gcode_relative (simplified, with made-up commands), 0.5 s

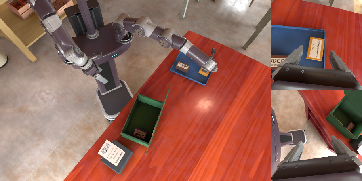R 324 -64 229, 22 39 -90, 97 2 24, 94. L 492 606 82, -27 50 -82, 88 48 0, 88. Base. Camera 887 -93 1122, -39 16 -90, 44 90 -3

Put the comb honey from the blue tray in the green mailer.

T2 G91 G1 X-3.5 Y5.0 Z-7.8
